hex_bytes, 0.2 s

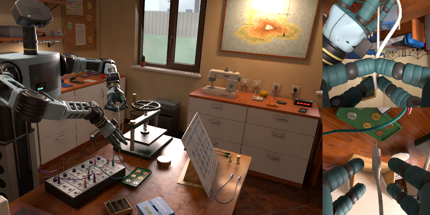R -158 554 1153, 61 77 19, -29 -1 96, 27, tips 18 -22 131, 19 22 131, -19 22 131, -19 -22 131. L -185 406 1198, 25 50 -83, 96 0 28, 0, tips 19 4 110, 19 -6 110, -19 -6 129, -19 7 129. Base. Camera 1509, 2 30 95, 100 -6 0

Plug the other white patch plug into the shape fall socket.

7F47FD80B800800800BF9800800800800800800800800800800800800800800800800800800FFF800800800800800800800800800800800800800800800
